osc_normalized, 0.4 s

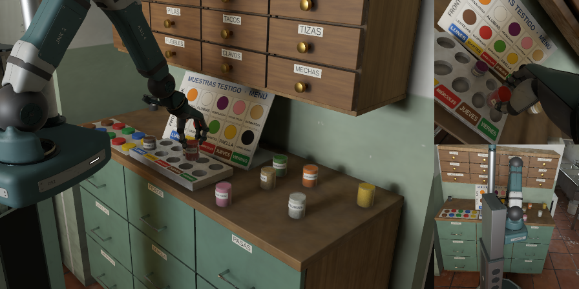R 197 479 966, 1 0 -100, 30 96 0, 37, tips 15 21 124, 22 74 125, 4 74 125. Base. Camera 893 -644 1500, -44 81 -38, 88 47 0

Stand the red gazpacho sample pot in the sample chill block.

[-0.563, 0.181, -0.084, 0.003, -0.001, 0.302, 0.53, 0.000, 0.000, 0.000, 0.000, 0.000, 0.000, 0.000, 0.000, 0.000, 0.000, 0.000, 0.000]
